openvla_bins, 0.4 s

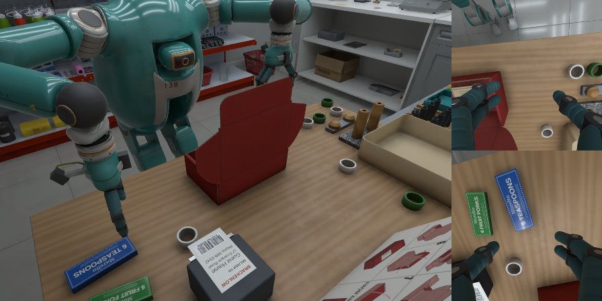R -216 123 566, 2 82 57, -42 -51 75, 83, tips 0 -50 146, 12 49 147, -12 50 147. L 160 -186 887, 2 82 57, 89 -27 36, 79, tips 0 48 146, 12 -48 147, -12 -47 147. Base. Camera 1335, -2 -82 -58

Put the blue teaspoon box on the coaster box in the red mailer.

95 153 102 127 89 101 152 128 123 128 128 131 128 128 130 127 128 128 128 128 128 128 160 128 128 128 128 128 128 128 128 128 128 128 128
